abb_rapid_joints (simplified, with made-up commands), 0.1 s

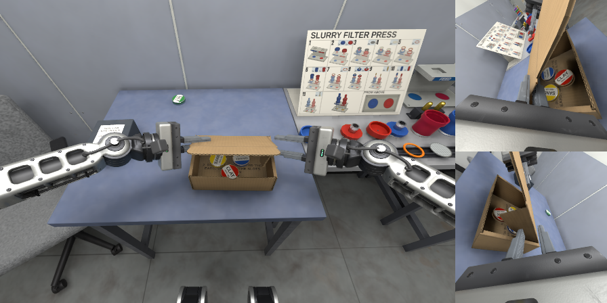R joints 15 55 -37 106 -61 31 -130, 445 -137 126, 43 85 -30, 60 -2 80, 28. L joints 41 52 -70 105 -56 17 -128, 452 60 127, 37 -87 -31, -60 3 -80, 7. Torso joints 432. Base. Head 0 52. Camera 115 0 518, 62 0 -79, 0 -100 0
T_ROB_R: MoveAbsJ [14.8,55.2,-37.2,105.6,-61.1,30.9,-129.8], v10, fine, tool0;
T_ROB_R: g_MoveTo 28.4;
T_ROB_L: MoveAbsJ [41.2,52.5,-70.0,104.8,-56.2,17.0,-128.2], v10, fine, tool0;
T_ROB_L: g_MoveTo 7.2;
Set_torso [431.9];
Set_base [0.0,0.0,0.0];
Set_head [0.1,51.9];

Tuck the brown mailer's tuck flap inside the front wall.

T_ROB_R: MoveAbsJ [18.9,61.8,-38.3,110.7,-63.2,31.5,-121.3], v300, fine, tool0;
T_ROB_L: MoveAbsJ [40.1,52.2,-68.8,104.6,-55.3,17.4,-129.4], v50, fine, tool0;
T_ROB_L: g_MoveTo 5.0;
Set_base [-0.1,0.0,0.0];
Set_head [-0.1,51.7];
